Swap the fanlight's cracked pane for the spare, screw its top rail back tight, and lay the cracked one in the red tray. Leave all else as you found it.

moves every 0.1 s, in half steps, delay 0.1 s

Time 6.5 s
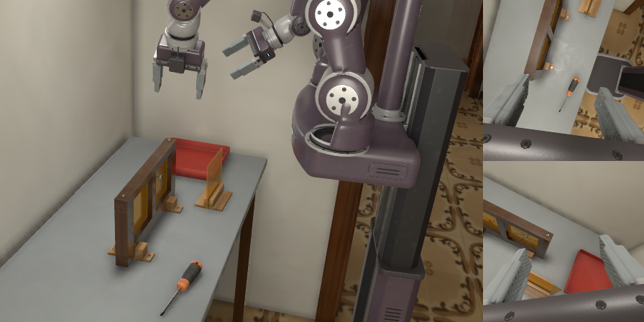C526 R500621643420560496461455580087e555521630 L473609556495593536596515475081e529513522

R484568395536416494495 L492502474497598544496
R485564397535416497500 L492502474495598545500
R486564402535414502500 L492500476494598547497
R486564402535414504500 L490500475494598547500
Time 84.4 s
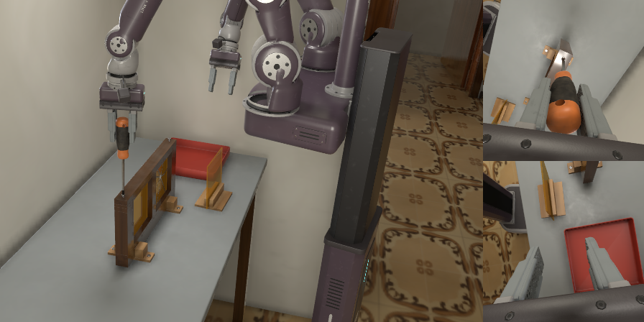C526 R497655692491590458402500521055e524543691 L443641556500600499403500475033e482526557

L502502501502376501500
L502502501500376500500
L500502500502376501500
L501502498502376501500
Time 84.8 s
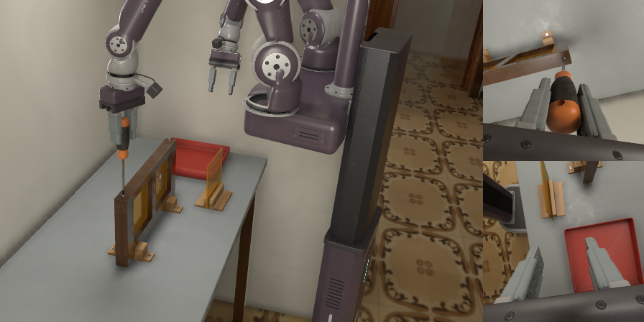C526 R497655692491590458402500521055e524543691 L443641557501600499458500409033e482526557

L501502498501378503500
L500502500499378502500
L500502500499376502500
L501502498500376500500
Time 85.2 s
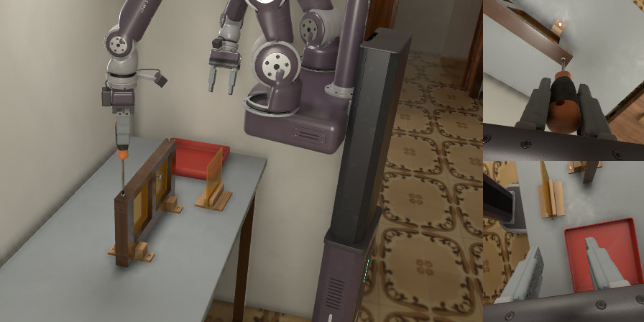C526 R497655692491590458402500521055e524543691 L443641557501600500543499410033e482526557

L499502497501378503500
L501502498501378503500
L501502498499376502500
L499502497500376500500
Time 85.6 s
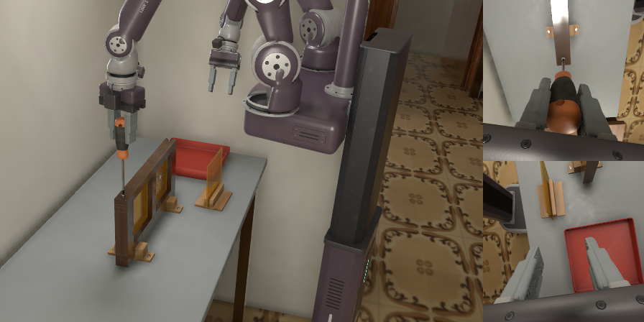C526 R497655692491590458402500521055e524543691 L443641557500600500597500476033e482526557

L499502497500378500500
L501502496500378500500
L501502496499376502500
L501502496499380502500
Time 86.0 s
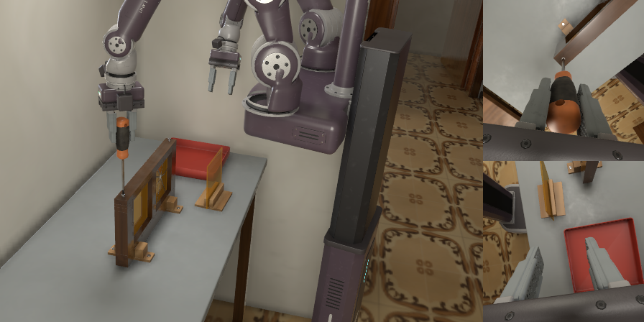C526 R497655692491590458402500521055e524543691 L442641557500600500573500568033e482526557

L501502496500392500500
L501502496500412500500
L501502496500448500500
hold
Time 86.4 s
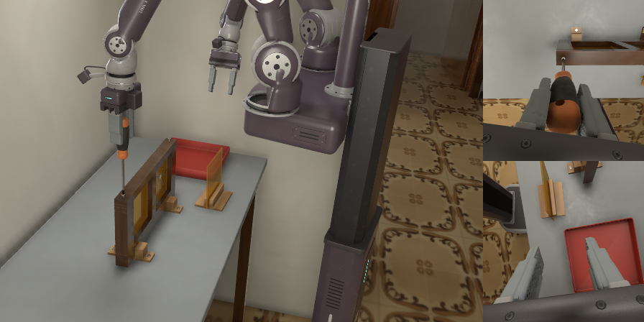C526 R497655692491590458402500521055e524543691 L442641557500600501532499595033e482526556

L503502499
hold
L503502499500502500500
L503496499500522500500
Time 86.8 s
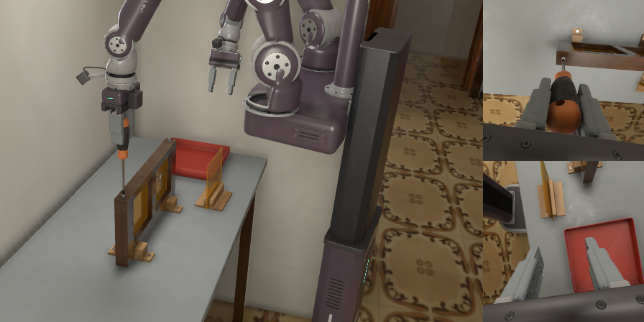C526 R497655692491590458402500521055e524543691 L442641557500600500532500595033e482526556

L503490499500550500500
L503490499500582500500
L503494499500606500500
L503496499500618500500
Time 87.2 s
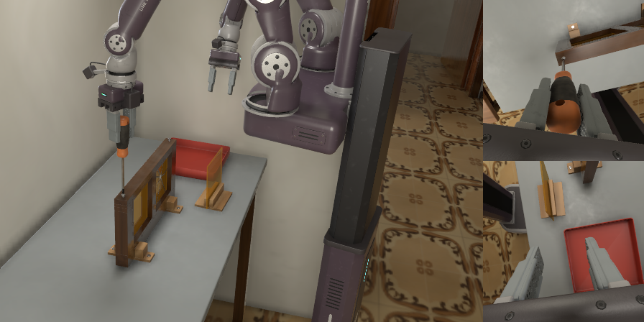C526 R497655692491590458402500521055e524543691 L442640557500600500583500556033e483526557

L502498501500620500500
L502498501500620500500
L504498499500620500500
L504498499500620500500
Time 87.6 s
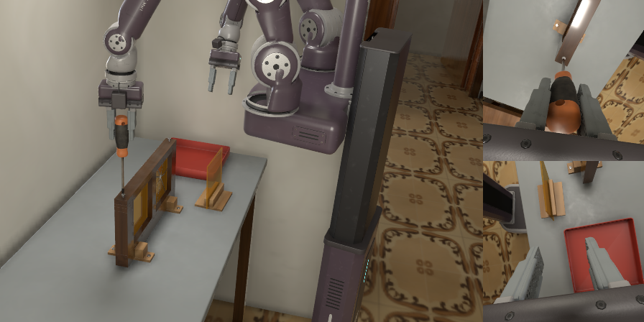C526 R497655692491590458402500521055e524543691 L442639557500600500599500483033e483525557

L504498499500622500500
L503498499500620500500
L503498497500620500500
L503498497500622500500
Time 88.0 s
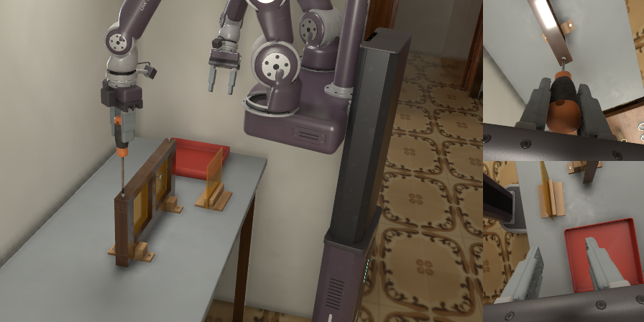C526 R497655692491590458402500521055e524543691 L443639557500600500550500413033e483525557

L503498497500622500500
L503498499500622500500
L503498499500620500500
L501498498499620502500
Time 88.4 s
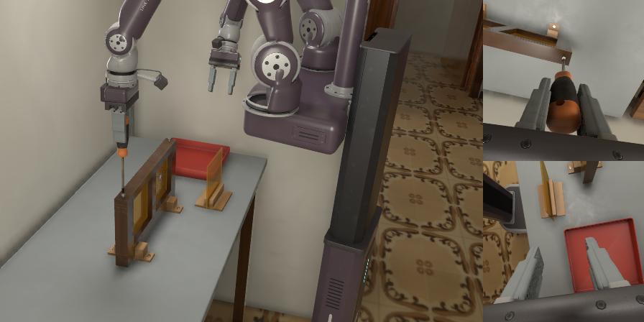C526 R497655692491590458402500521055e524543691 L443639557501600500465500406033e483525557

L501500496499620502500
L503498497498622499500
L503498499498622499500
L501498498500622500500
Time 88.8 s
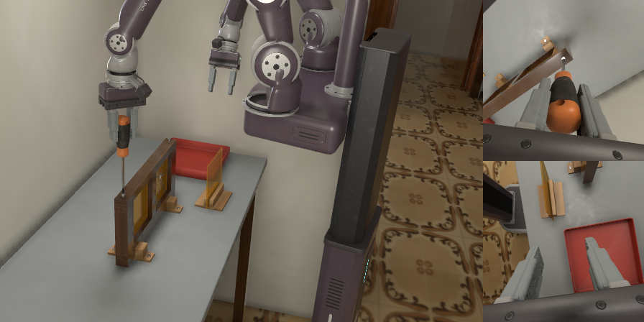C526 R497655692491590458402500521055e524543691 L443640557500600500402500479033e483525557

L501500498500618500500
L501502498500604500500
L501504498499582502500
L503506499501526503500
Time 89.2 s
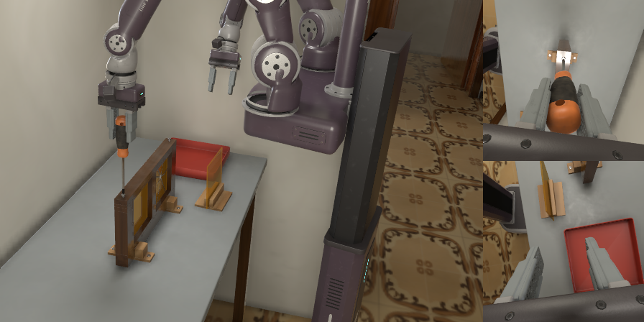C526 R497655692491590458402500521055e524543691 L443640556500600500409500541033e483526557

L503506499502468501500
L503504499500420500500
L503502499500392500500
L503502499500380500500
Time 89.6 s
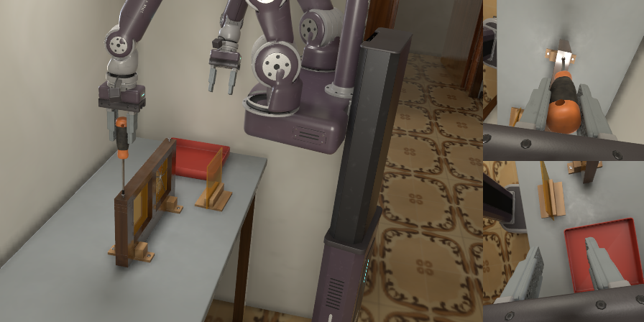C526 R497655692491590458402500521055e524543691 L443641556500600500400500496034e483526557

L503502499502378501500
L502502501502378501500
L502502501502376501500
L500502500502378501500
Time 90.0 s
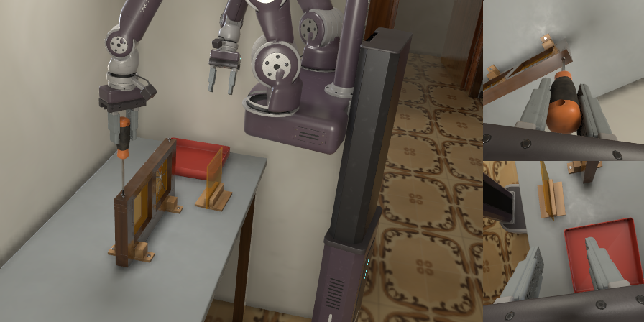C526 R497655692491590458402500521055e524543691 L443641557500600500448500415033e483526557

L500502500502376501500
L500502500500376500500
L500502500499378502500
L501502498501378503500
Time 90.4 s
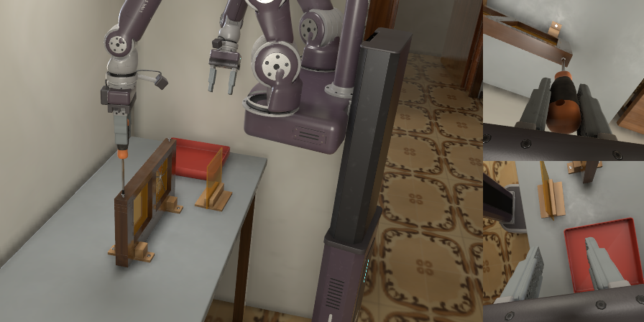C526 R497655692491590458402500521055e524543691 L443641557501600499533499405033e482526557

L501502498501376503500
L499502497499376502500
L499502497500376500500
L499502497500376500500
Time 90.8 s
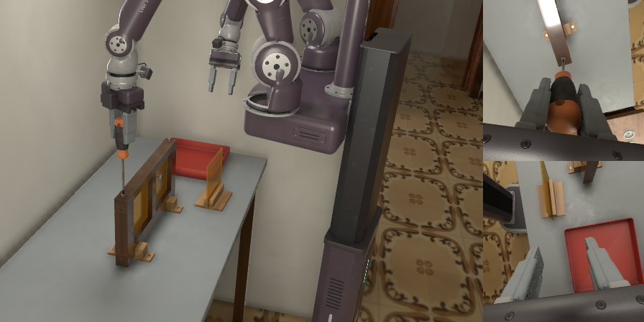C526 R497655692491590458402500521055e524543691 L443641557501600500594499466033e482526557

L501502498499376502500
L501502496499378502500
L501502496499378502500
L501502496500378500500
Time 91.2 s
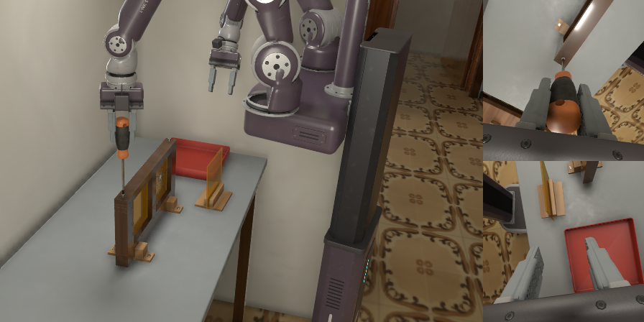C526 R497655692491590458402500521055e524543691 L442641557500600500591500541033e482526557

L501502496500380500500
L501502496500392500500
L501502496500412500500
L503502499500448500500
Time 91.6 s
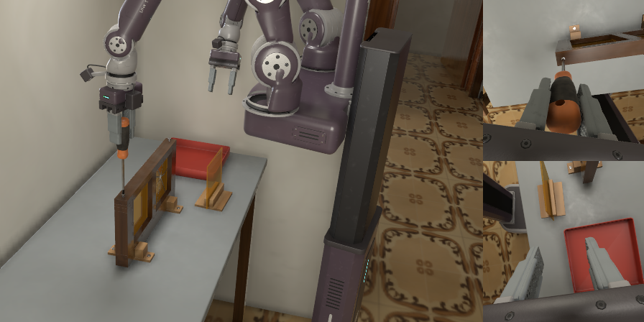C526 R497655692491590458402500521055e524543691 L442641557500600501534499594033e482526556

L503502499
hold
L501502498500498500500
hold
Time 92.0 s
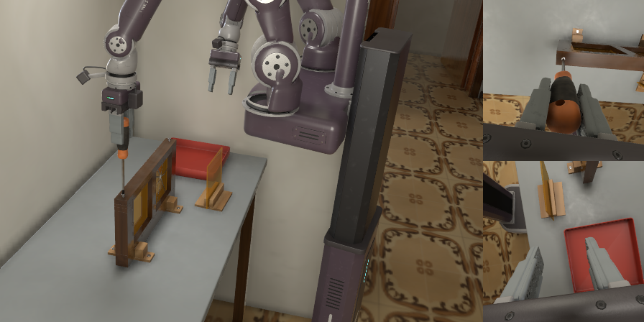C526 R497655692491590458402500521055e524543691 L442641557500600500530500595033e482526556

hold
L503496499500524500500
L503490499500552500500
L503490499500582500500
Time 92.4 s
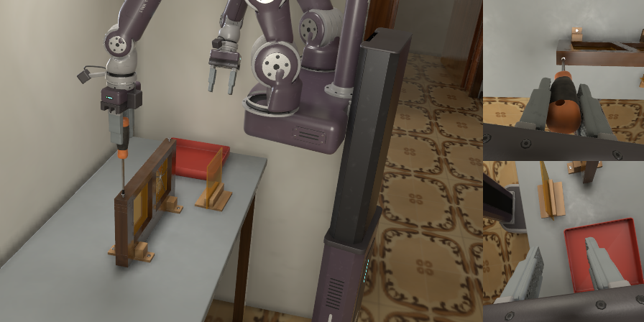C526 R497655692491590458402500521055e524543691 L442640557500600500547500588033e483526557

L503494499500606500500
L504496499500618500500
L503498499500620500500
L503498499500622500500
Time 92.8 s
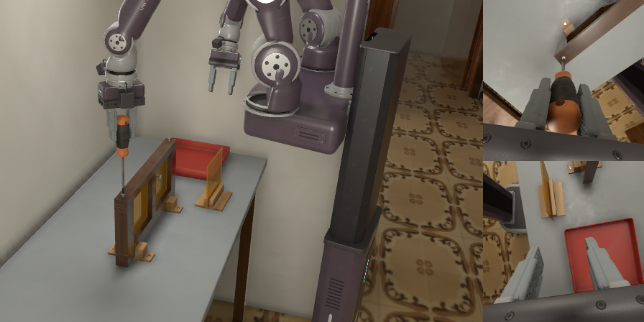C526 R497655692491590458402500521055e524543691 L442639557500600500596500527033e483525557

L502498501500622500500
L504498499500620500500
L504498499500620500500
L503498499500620500500
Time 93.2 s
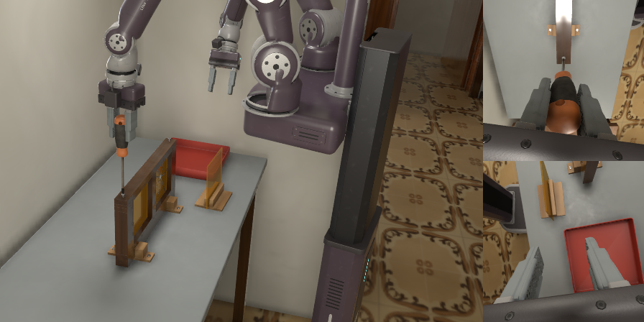C526 R497655692491590458402500521055e524543691 L443639557500600500582500443033e484525557

L503498499500622500500
L503498497500622500500
L503498497500620500500
L503498499500620500500
